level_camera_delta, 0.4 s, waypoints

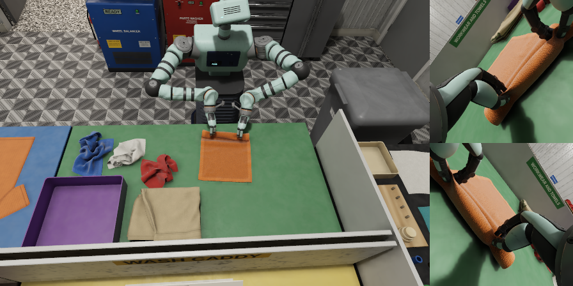R 39 1116 863, -1 99 -17, 10 -16 -98, 5, tips 13 31 104, 18 47 105, 4 49 105. L 189 1117 851, -1 99 -17, 21 16 96, 6, tips 13 -33 103, 18 -50 104, 3 -52 104. Base. Camera 1953, 4 81 58, 100 -5 0

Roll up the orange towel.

R499497490526500498497t500503499i500498499m500500500 L499497491526500499494t500494498i500504499m500501500
